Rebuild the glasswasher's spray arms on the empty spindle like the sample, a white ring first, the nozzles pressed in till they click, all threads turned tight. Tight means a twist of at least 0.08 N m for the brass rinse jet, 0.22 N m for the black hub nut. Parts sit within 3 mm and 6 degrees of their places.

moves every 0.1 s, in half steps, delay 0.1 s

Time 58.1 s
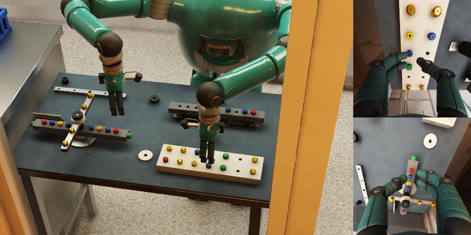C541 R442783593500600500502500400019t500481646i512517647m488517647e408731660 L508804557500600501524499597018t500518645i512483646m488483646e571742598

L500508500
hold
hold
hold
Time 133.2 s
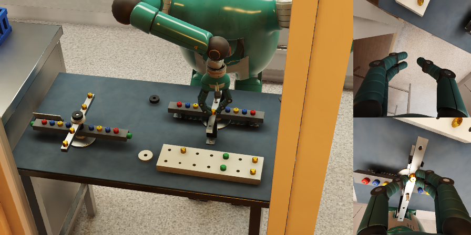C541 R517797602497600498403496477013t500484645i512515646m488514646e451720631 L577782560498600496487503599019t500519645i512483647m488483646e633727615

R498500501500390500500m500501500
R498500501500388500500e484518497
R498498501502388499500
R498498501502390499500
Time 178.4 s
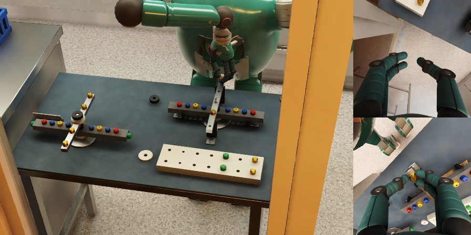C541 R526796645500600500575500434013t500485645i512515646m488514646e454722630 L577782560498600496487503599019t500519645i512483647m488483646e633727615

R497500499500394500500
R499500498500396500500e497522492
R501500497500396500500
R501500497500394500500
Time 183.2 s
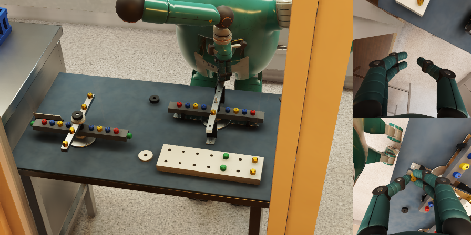C541 R526797645500600499524500403005t500488645i512509646m488512646e455717632 L577782560498600496487503599019t500519645i512483647m488483646e633727615

R499500498502520499500
R497500499502516499500m500483492
hold
hold
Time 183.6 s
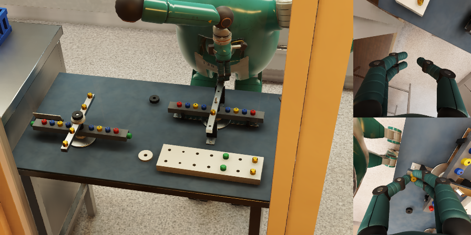C541 R526797645500600501514501401005t500488645i512509645m488512646e455717632 L577782560498600496487503599019t500519645i512483647m488483646e633727615

R499500498
Rt500515493i500491496m500487495 L497500499500498500500
Rt500505498i500497499m500495499 L480498492500486500500
R499498498t500499500i500501500m500501500 L457494486500472500500
Rt500498500i500502500m500502500 L431494478503456501500
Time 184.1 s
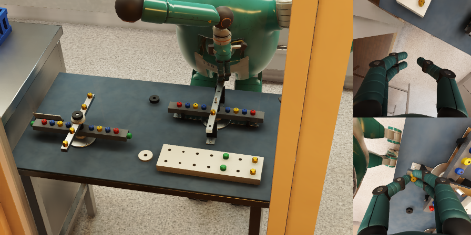C541 R526797645500600501514501401006t500487645i512509646m488513646e455717632 L574782559499600496480503598019t500519645i512483647m488483646e629726612

R499496498t500497500i500504500m500503500 L413498471503444501500
R497478499i500505500m500503500 L403504466503438501500
R492458496t500498499 L406512468503436501500e405498466
R468448488t500499500i500504501 L413532471503436501500e412506472
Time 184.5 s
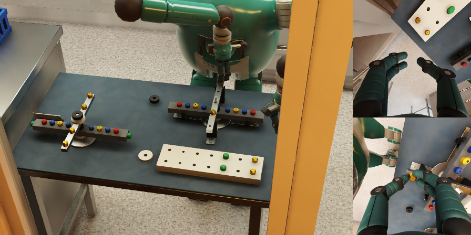C541 R526793645500600501514501401013t500484645i512512646m488516647e453715634 L556782553499600498442501582019t500519645i512483647m488483646e610726604

R440448479t500498500i500504501 L423552474500436500500
R415462470e408496547 L444576479500438500500
R405476466 L466586487500440500500
R402484463m500501500 L483574493500452500500
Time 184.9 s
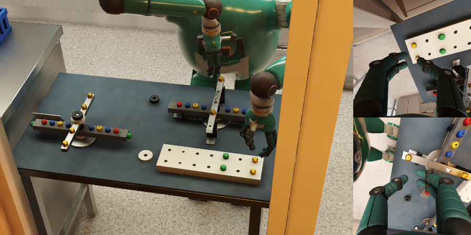C541 R512784639501600501514501401017t500482645i512516646m488517647e435714643 L541795548499600499411500546019t500519645i512483647m488483646e597732599

R400490463i500501500 L493552498500466500500
R397496462 L498532501500480500500
R397498462 L500518500500490500500
R400500463e441520561
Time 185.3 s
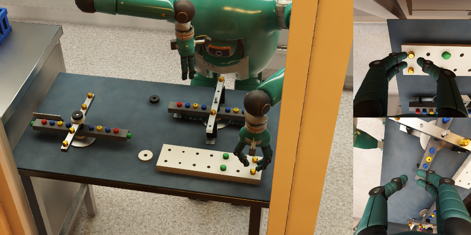C541 R490782631501600501514501401018t500482645i512517646m488518647e416721655 L540805548500600500403500526019t500519645i512483647m488483646e595736598

R402500463 L500504500
R399500461
R397502462
R397502462
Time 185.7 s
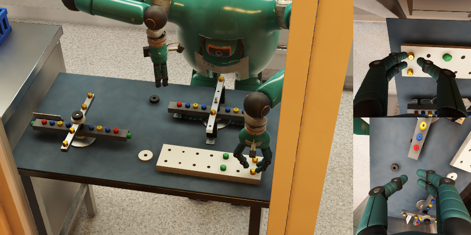C541 R469782623501600501514501401018t500482645i512517646m488518647e406725667 L540806548500600500403500525019t500519645i512483647m488483646e595736598

R404502464
R419504469 L502498499
R441504476
R468502488
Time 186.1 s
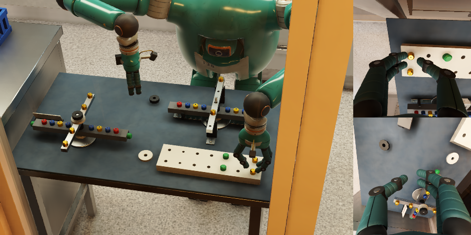C541 R450783615501600501514501401018t500482645i512517646m488518647e402729674 L540806548500600500403500525019t500519645i512483647m488483646e595736598

R490502497 L500500500
hold
hold
L500514500
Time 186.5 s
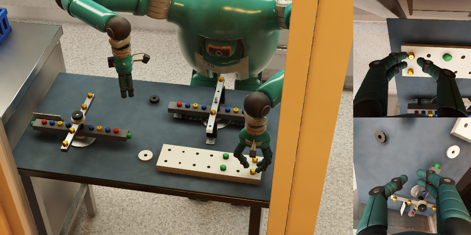C541 R447783614500600501514501401018t500482645i512517646m488518647e402729674 L540806548500600500403500525019t500519645i512483647m488483646e595736598

L498526501t500497500i500504500m500504500
L500524500t500496500i500505500
L499514498t500496500i500505500m500504500
Lt500496500i500505500m500505500
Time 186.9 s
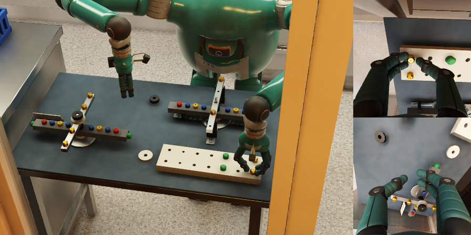C541 R447783614500600501514501401018t500482645i512517646m488518647e402729674 L540810548500600500403500525012t500515645i512486647m488486646e595738597

Lt500496500i500505500
Lt500499499i500502499m500501499
Lt500495498i500504498m500503498
L500498500501498502500t500491496i500507497m500506497
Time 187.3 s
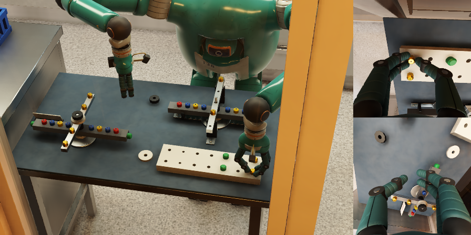C541 R447783614500600501514501401018t500482645i512517646m488518647e402729674 L540810548500600500403500525010t500515645i512488647m488487646e595738597

L501486502501494502500t500490496i500507497m500507497
L499470503500486500500t500490496i500508497m500507498
L495454504500464500500
L493448509500444500500
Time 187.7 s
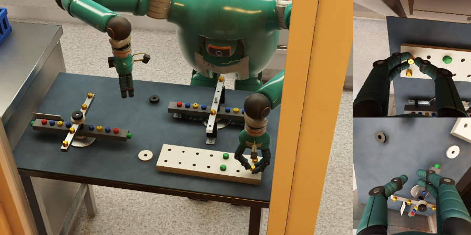C541 R447783614500600501514501401018t500482645i512517646m488518647e402729674 L539804548499600500401499512008t500513645i512489646m488488646e595735598

L488446519502432499500m500508497e493458511
L480452528502428499500
L473460537502426499500
L468472543502426499500
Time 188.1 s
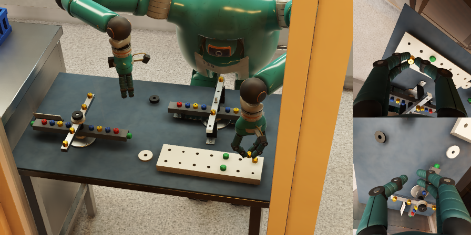C541 R447783614500600501514501401018t500482645i512517646m488518647e402729674 L535794554499600501408499461008t500513645i512489646m488488646e594727600

L465480546502424499500
L464486549502424499500
L465490551502426499500
L465494551500426500500e483468512
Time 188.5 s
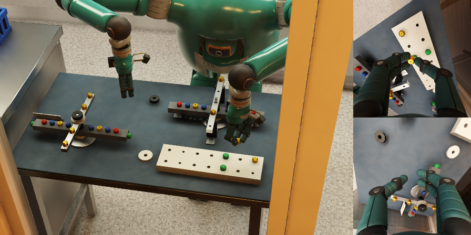C541 R447783614500600501514501401018t500482645i512517646m488518647e402729674 L528791564499600501442500418008t500513645i512489646m488488646e592722602

L465498551502426499500e479468514
L462500549502424499500
L462502549502424499500
L463500551502424499500
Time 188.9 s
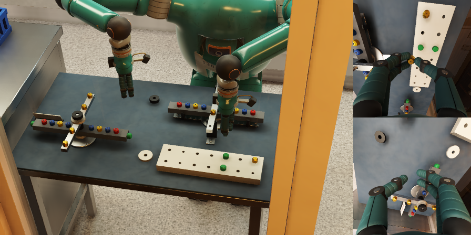C541 R447783614500600501514501401018t500482645i512517646m488518647e402729674 L520791575499600501494501400008t500513645i512489646m488488646e587715605

L465500551502426499500
L466502548502430499500
L473502537502442499500
L480504528502458499500
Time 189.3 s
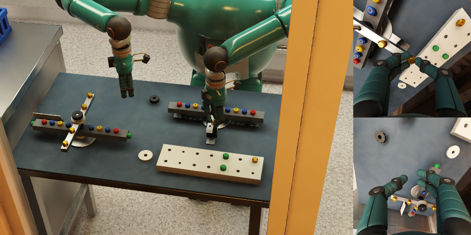C541 R447783614500600501514501401018t500482645i512517646m488518647e402729674 L513791585499600502542502409008t500513645i512489646m488488646e582711608

L488504515500474500500e484488510
L496506506500488500500
L499504503
L500504500
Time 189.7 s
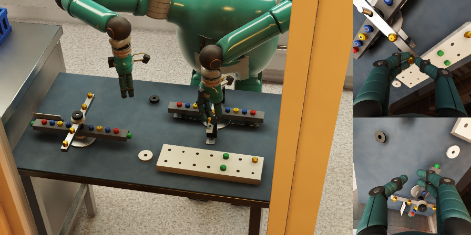C541 R447783614500600501514501401018t500482645i512517646m488518647e402729674 L511792587499600502553502415008t500513645i512489646m488488646e580709609

hold
hold
hold
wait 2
L500506500495500498500
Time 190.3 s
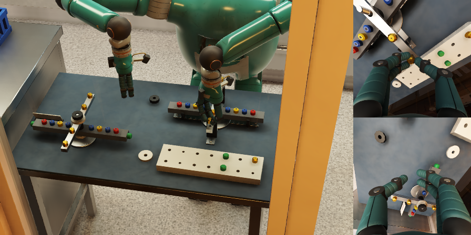C541 R447783614500600501514501401018t500482645i512517646m488518647e402729674 L511792587499600502553502415008t500513645i512489646m488488646e580709609

L502514499492500496500
L500516500493500498500
L500514500497506499500
L500508500499544498500
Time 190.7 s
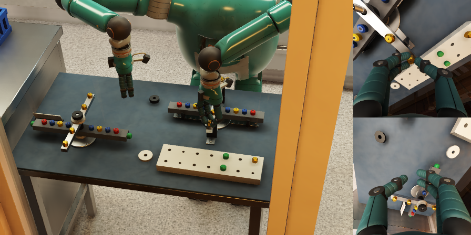C541 R447783614500600501514501401018t500482645i512517646m488518647e402729674 L511795587500600497551498414008t500513645i512489646m488488646e578709609

L500504500500584500500
L498502501500604500500
L497502499500606500500
L497502499500606500500e511520488
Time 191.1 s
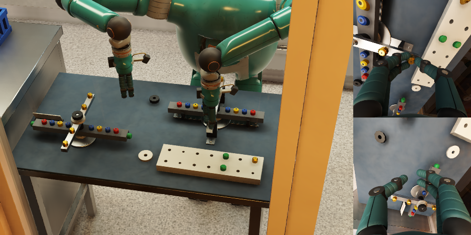C541 R447783614500600501514501401018t500482645i512517646m488518647e402729674 L511795587499600498486498401008t500513645i512489646m488488646e581714606

L498500501500608500500
L498502501500606500500
L498502501500606500500
L498500501500608500500
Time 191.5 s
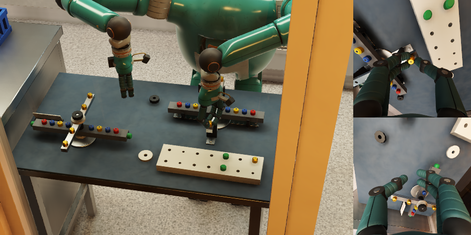C541 R447783614500600501514501401018t500482645i512517646m488518647e402729674 L511795587498600499420498440008t500513645i512489646m488488646e584719603

L498502501500602500500e506518492
L500502500500578500500
L500500500498552501500
L500502500500538500500
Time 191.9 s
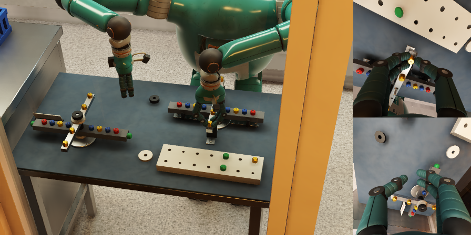C541 R447783614500600501514501401018t500482645i512517646m488518647e402729674 L510795587498600500400498495008t500513645i512489646m488488646e584722602

L500502500500536500500
L500500500500534500500
L500500500500540500500
L501502502500564500500
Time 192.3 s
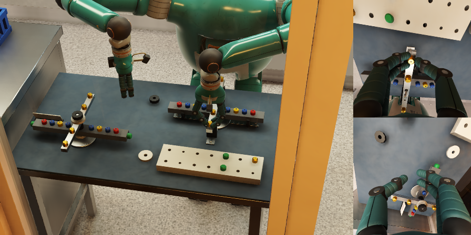C541 R447783614500600501514501401018t500482645i512517646m488518647e402729674 L510795587498600501402498522008t500513645i512489646m488488646e585724601

L501502502500590500500e501512496
L501502502500604500500
L501500502500606500500
L501500502500606500500
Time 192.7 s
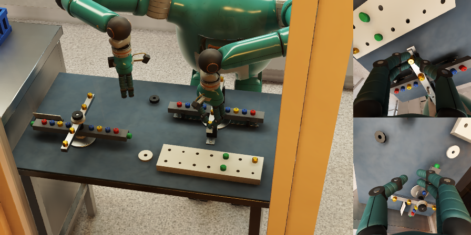C541 R447783614500600501514501401018t500482645i512517646m488518647e402729674 L511795588499600502441498581008t500513645i512489646m488488646e585728600

L501502502500606500500
L503502501500606500500e499512496
Re501496502 L503500501500608500500
L503500501499608498500
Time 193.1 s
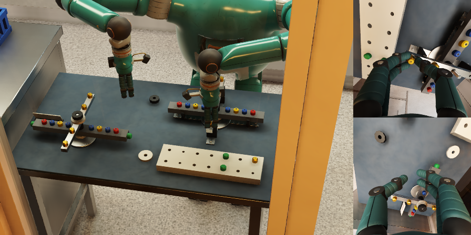C541 R447783614500600501514501401018t500482645i512517646m488518647e402729674 L511795588500600502515498599008t500513645i512489646m488488646e585731599

L502502499500608500500t500493497i500506498m500505498
L502502499500608500500t500498499i500502499m500502499
L502502499500600500500t500501500i500499500m500499500e497510497
L502502499499564498500t500502500i500498500m500498500
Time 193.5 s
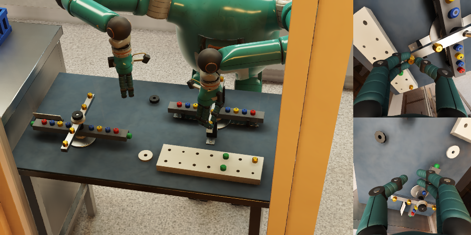C541 R447783614500600501514501401018t500482645i512517646m488518647e402728674 L511796588501600501580499561009t500514645i512488646m488488646e586734598

L500500500500516500500t500502500i500498500m500497500
L498500501500458500500m500498500
L498500501500414500500t500501500i500499500
L498500501500394500500e499484504
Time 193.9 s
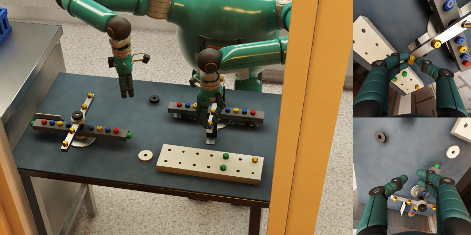C541 R447783614500600501514501401018t500482645i512517646m488518647e402728674 L511796588501600501565498576014t500516645i512486646m488485646e585733598

L498500501500390500500
L498498501501388502500
L497500499501390502500i500498500m500499500
L499498498500388500500e500480506
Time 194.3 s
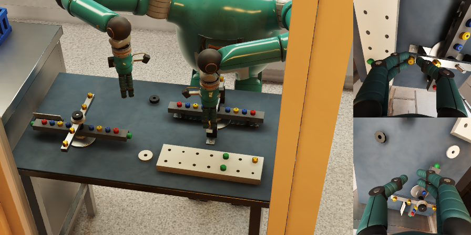C541 R447783614500600501514501401018t500482645i512517646m488518647e402728674 L511796588500600502489498599014t500516645i512485646m488485646e585731599

L497500499500388500500t500501500
L497500499498390501500
L500500500500390500500e498480507
L499498498500390500500
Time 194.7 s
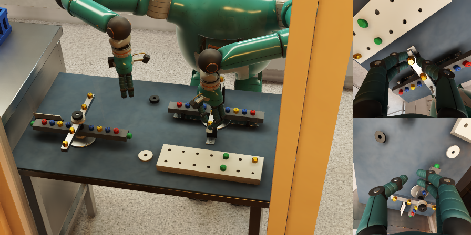C541 R447783614500600501514501401018t500482645i512517646m488518647e402728674 L510796588498600501420498560016t500517645i512484647m488484646e585726600

L499498498499390498500
L499500498500388500500
L501500497500388500500e495476510
L501500497500388500500
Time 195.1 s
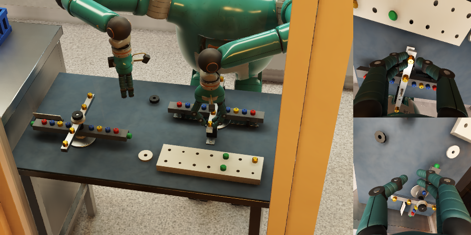C541 R447783614500600501514501401018t500482645i512517646m488518647e402728674 L511796587498600500402498482016t500517645i512484647m488484646e584722602

L500500500500390500500
L502500499500390500500
L502500499500388500500e488474513
L502500499500388500500
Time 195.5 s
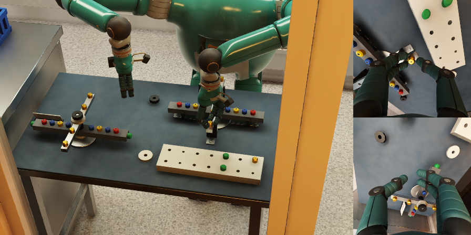C541 R447783614500600501514501401018t500482645i512517646m488518647e402728674 L511796587499600499445499417016t500517645i512484647m488484646e582717604

L502500499502388499500
L502500499502388499500
L500498500500388500500e485472518
L503500501500388500500
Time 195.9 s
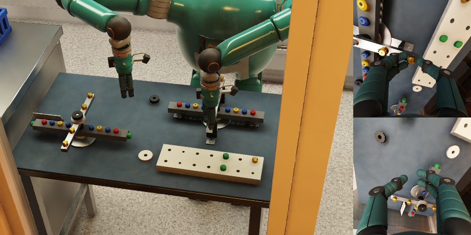C541 R447783614500600501514501401018t500482645i512517646m488518647e402728674 L511795587500600499524499403016t500517645i512484647m488484646e580712607

L503498501500390500500
L503500501500390500500e494490506
L500500500500390500500t500497500i500504500m500503500
L501500502501388502500t500496500i500505500
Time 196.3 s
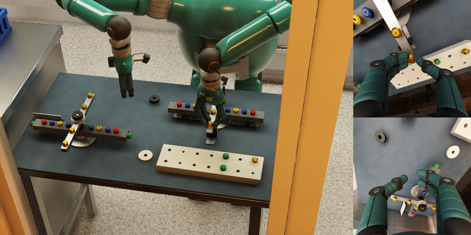C541 R447783614500600501514501401018t500482645i512517646m488518647e402728674 L512795587500600499587500451015t500517645i512484647m488485646e578709609

L501498502501398502500i500505500m500504500
L501500502500434500500i500501500m500504501
Li500501500m500501500
L500500500500496500500t500495498i500504498m500503498
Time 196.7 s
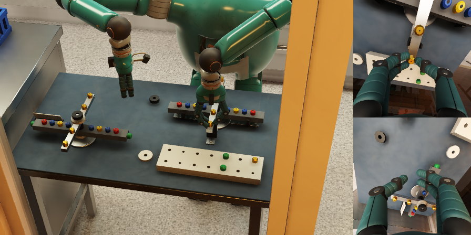C541 R447783614500600501514501401018t500482645i512517646m488518647e402728674 L511795587500600499600500498011t500515645i512487647m488487647e576706612

L500500500t500493497i500506498m500504498
L500500500500508500500t500491496i500507497m500506497
L500500500500546500500t500487494i500511495m500509496
L499500498500586500500t500486494m500510496
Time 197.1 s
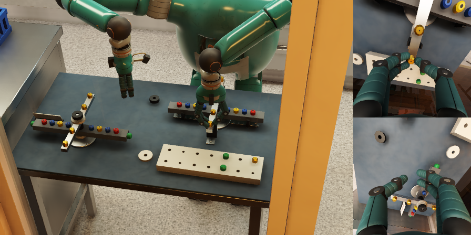C541 R447783614500600501514501401018t500482645i512517646m488518647e402728674 L512795587500600499599500485008t500513644i512488646m488488646e577707611

L499500498500606500500i500511495
L499500498500610500500i500511496
L497500499500610500500t500485493i500513495m500511495
L497498499500610500500t500487494i500511496m500510496e508522487
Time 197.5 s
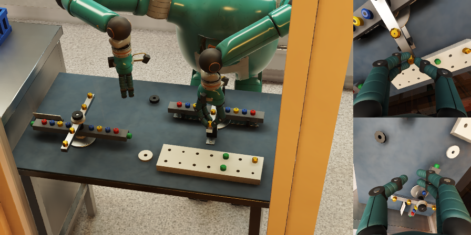C541 R447783614500600501514501401018t500482645i512517646m488518647e402728674 L511796587500600500559500419007t500512644i512489646m488488646e580713607

L497498499500610500500
L498500501500610500500t500486494
L498500501500610500500t500487494
L498500501500612500500
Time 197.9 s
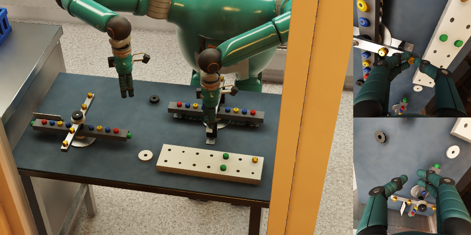C541 R447783614500600501514501401018t500482645i512517646m488518647e402729674 L511795587500600500482500402007t500512644i512489646m488488646e582718604

L498500501500612500500e506516492
L498500501500612500500t500486494m500511496
L498498501498610501500t500487494m500510496
L501500502500610500500
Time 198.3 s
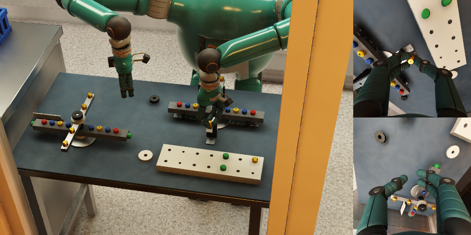C541 R447783614500600501514501401018t500482645i512517646m488518647e402728674 L510795587499600500416500446007t500512644i512489646m488488646e583722602

L501500502500610500500
L499500503500612500500e504514494
L499500503500612500500
L501500502500612500500
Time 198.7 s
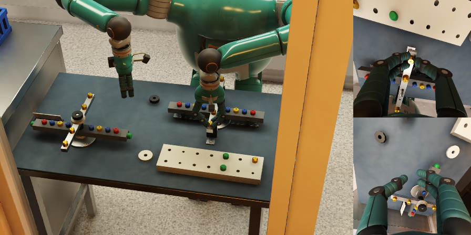C541 R447783614500600501514501401018t500482645i512517646m488518647e402728674 L510795587500600500403500524007t500512644i512489646m488488646e584726600

L501500502500612500500
L501500502500610500500t500485493i500512495m500512495
L503500501500610500500t500487495i500511496m500510496e503510497
L503500501500610500500
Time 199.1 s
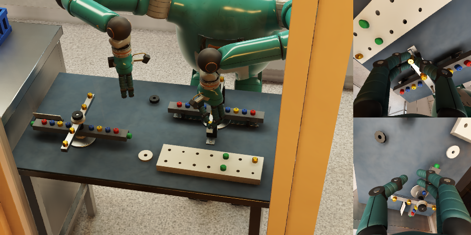C541 R447783614500600501514501401018t500482645i512517646m488518647e402728674 L511796588500600500451500587007t500512644i512489646m488488646e585730599

L503498501500610500500t500487494
L502500499500610500500t500486493i500512495m500511495
L502500499500612500500t500487494i500511495m500510496
L502500499500610500500t500490496i500508497m500508497e503512497
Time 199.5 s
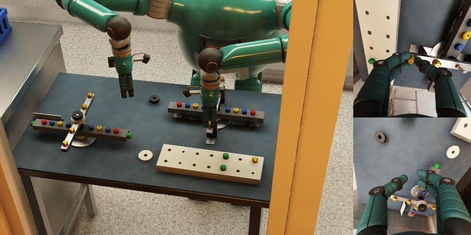C541 R447783614500600501514501401018t500482645i512517646m488518647e402728674 L511796588499600500530500596006t500512645i512489646m488488646e586734598

L501500497500610500500t500497499i500503499m500503499
L501500497500604500500t500501500i500499500m500499500
L500500500500566500500t500502500i500498500m500498500
L500500500500518500500t500502500i500497500m500497500
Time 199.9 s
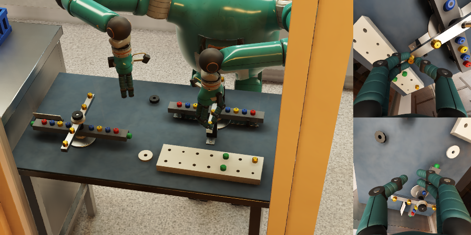C541 R447783614500600501514501401018t500482645i512517646m488518647e402728674 L511796588499600500583500556010t500514645i512487647m488487646e587736597

L498500501500460500500e499490503
L498500501500414500500
L498498501500392500500
L499500503500390500500m500501500e499484504
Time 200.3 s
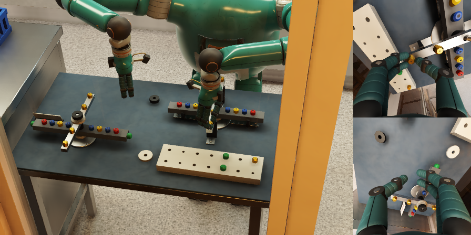C541 R447783614500600501514501401018t500482645i512517646m488518647e402728674 L511795588499600500546500589014t500516645i512485647m488485646e586734598

L498500501500388500500t500501500i500499500m500501500
L498500501500388500500m500499500
L498502501500390500500i500499500m500499500e496482506
L498500501500390500500
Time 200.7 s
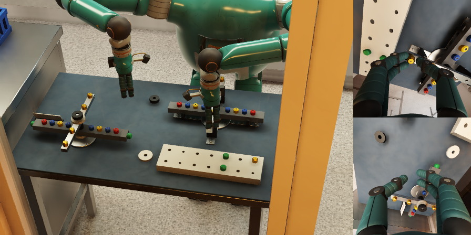C541 R447783614500600501514501401018t500482645i512517646m488518647e402729674 L511796588500600500467500594015t500516645i512484647m488485646e585731599

L499498498500388500500t500501500
L499500498500388500500i500499500
L499500498500390500500e494480506
L499500498500390500500m500499500
